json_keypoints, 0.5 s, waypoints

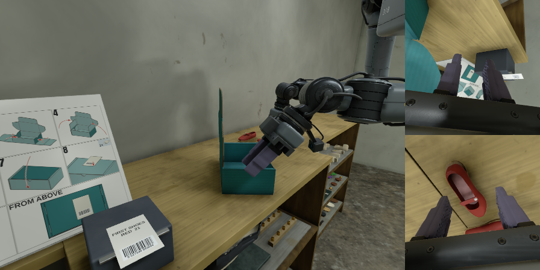R 366 -282 76, 14 -13 -98, 67 74 0, 68. L 441 307 148, 62 15 -77, -24 97 0, 34. Base. Camera 416 756 349, 29 -92 -28, -95 -30 -1
{"right": {"points": [348.9, -267.1, 193.9, 336.1, -315.0, 76.0, 395.4, -249.4, 76.1]}, "left": {"points": [366.0, 288.3, 240.1, 434.3, 333.2, 148.2, 447.5, 280.4, 148.3]}, "base": [0.0, 0.0, 0.000]}

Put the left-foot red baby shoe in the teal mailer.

{"right": {"points": [341.3, -282.5, 179.3, 339.0, -332.2, 61.5, 383.2, -255.6, 61.6]}, "left": {"points": [361.2, 302.8, 240.0, 429.5, 347.7, 148.1, 442.7, 294.9, 148.2]}, "base": [0.1, 0.0, 0.000]}
